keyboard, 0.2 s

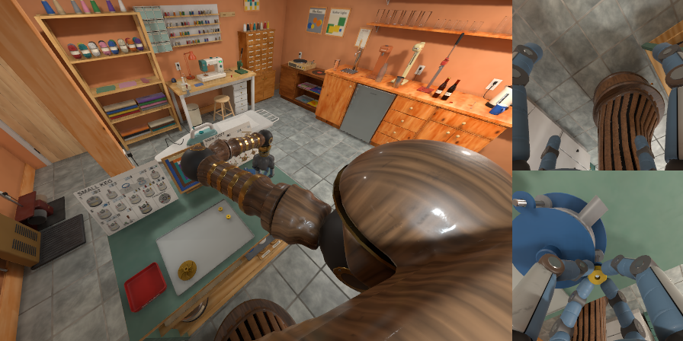R 44 780 707, 0 100 0, 82 0 -57, 22, tips 0 -21 177, 21 1 177, -1 20 177, -21 -1 177. L -464 924 -399, 0 100 0, -76 0 65, 195, tips 0 110 179, 110 0 179, 0 -110 179, -110 0 179. Base. Head -36 46. Camera 1790, 0 72 70, 100 0 0

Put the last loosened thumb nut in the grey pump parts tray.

R> q21 x15
